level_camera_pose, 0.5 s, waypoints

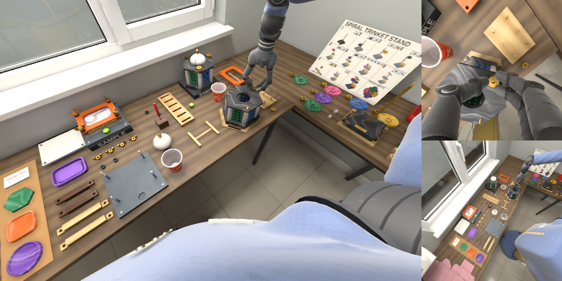R 208 491 641, -1 100 -1, 98 1 -18, 11, tips 0 -17 176, 15 16 177, -15 17 177. Base. Camera 648, 0 83 56, 100 0 0
R552623410499600499598501482011t500500500i500500500m500500500 B500500500

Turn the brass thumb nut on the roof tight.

R553623411499600500543500410000t500524488i500481492m500481492
